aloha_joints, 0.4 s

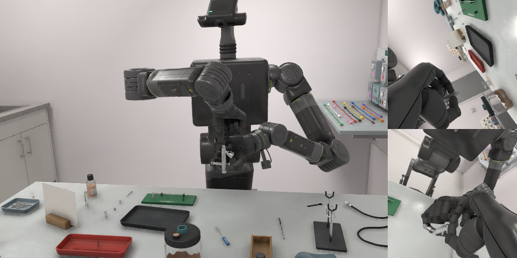R joints 96 13 -89 61 133 -106 -102, 437 -35 220, -5 1 -100, -93 37 5, 0, tips 18 38 107, 19 51 108, 6 44 67, -10 41 60, -22 40 55. L joints 27 25 -45 122 37 -39 -78, 446 -44 151, 91 -33 -24, 34 94 0, 0, tips 18 -35 106, 19 -55 108, 7 -45 63, -10 -43 56, -22 -42 51. Torso joints 369. Base. Camera 1378 -68 502, -97 -5 -24, -4 100 -4
[0.472, 0.441, -0.791, 2.127, 0.654, -0.679, -1.354, 0.00, 0.018, -0.035, 0.106, 0.019, -0.055, 0.108, 0.007, -0.045, 0.063, -0.010, -0.043, 0.056, -0.022, -0.042, 0.051, 1.682, 0.224, -1.561, 1.071, 2.323, -1.850, -1.779, 0.00, 0.018, 0.038, 0.107, 0.019, 0.051, 0.108, 0.006, 0.044, 0.067, -0.010, 0.041, 0.060, -0.022, 0.040, 0.055, 0.369, 0.000, 0.000, 0.000]

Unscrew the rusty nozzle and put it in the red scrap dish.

[0.471, 0.442, -0.792, 2.126, 0.655, -0.678, -1.355, 0.00, 0.021, -0.056, 0.094, 0.024, -0.034, 0.090, 0.007, -0.045, 0.063, -0.010, -0.042, 0.057, -0.022, -0.042, 0.051, 1.706, 0.124, -1.614, 0.980, 2.292, -2.001, -2.042, 0.00, 0.018, 0.041, 0.105, 0.020, 0.048, 0.106, 0.006, 0.044, 0.068, -0.010, 0.041, 0.060, -0.021, 0.040, 0.054, 0.370, 0.000, 0.000, 0.000]
